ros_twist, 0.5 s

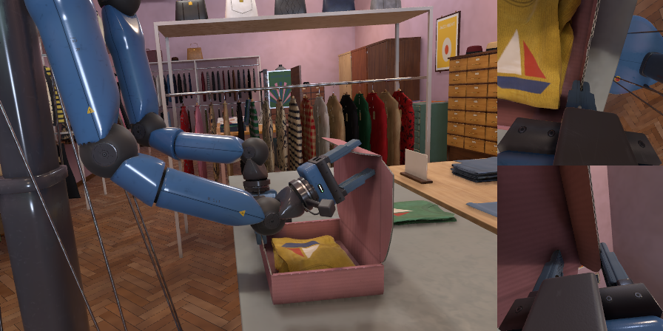R 601 -149 281, 90 14 42, -42 0 91, 59. L 404 23 59, 0 -17 -99, -100 2 -1, 3. Base. Camera 325 -892 430, 6 98 -19, 99 -8 -7

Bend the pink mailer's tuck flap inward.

right_twist: {linear: {x: -0.021, y: -0.001, z: 0.022}, angular: {x: -0.01, y: 0.20, z: 0.00}}
right_gripper: {position: 0.058}
left_twist: {linear: {x: 0.000, y: 0.000, z: 0.000}, angular: {x: 0.00, y: 0.00, z: 0.00}}
left_gripper: {position: 0.000}
cmd_vel: {linear: {x: 0.000, y: 0.000}, angular: {z: 0.000}}
